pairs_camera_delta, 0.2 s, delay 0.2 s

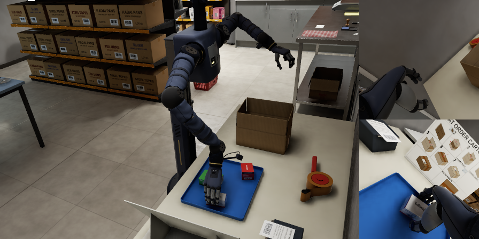R 170 347 1352, 9 87 49, -29 50 -82, 62, tips 15 9 125, 21 86 126, 4 86 125, -13 86 122, -27 84 111. L 639 -320 1812, 33 91 26, -67 4 74, 50, tips 15 -14 125, 24 -79 125, 6 -79 125, -10 -40 66, -21 -39 60. Base. Camera 1786, -9 -87 -49

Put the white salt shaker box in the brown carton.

R: position x=+1 y=+4 z=+2 rotation rx=-0.1 ry=+0.0 rz=+0.0 grip=-1 thumb thumb_x=+0 thumb_y=-1 thumb_z=+0 index index_x=+0 index_y=-1 index_z=+0 middle middle_x=+0 middle_y=-1 middle_z=+0 ring ring_x=+0 ring_y=+0 ring_z=+0 little little_x=-1 little_y=+3 little_z=-1 | L: position x=+0 y=+0 z=+0 grip=+1 thumb thumb_x=+0 thumb_y=+0 thumb_z=+0 index index_x=+0 index_y=+0 index_z=+0 little little_x=+0 little_y=+0 little_z=+0 | base forward=+0 left=+0 turn_left=+0.0
